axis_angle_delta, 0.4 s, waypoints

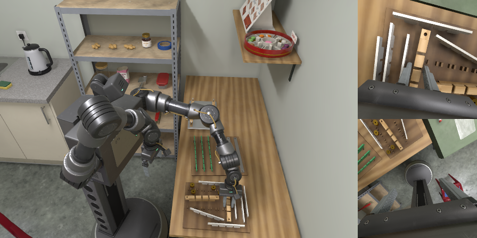R 289 -41 332, 0 0 -100, 0 -100 0, 110. L 641 76 33, 7 -24 -97, -96 -28 0, 30. Base. Camera 692 -696 1268, -29 69 -66, 92 38 -1

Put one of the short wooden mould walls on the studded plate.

right position: -0.1 0.0 0.0
left position: 0.0 0.0 0.4; rotation: -0.30 -0.32 0.90 0.3; gripper: 0.0
base: 0.0 0.0 0.0
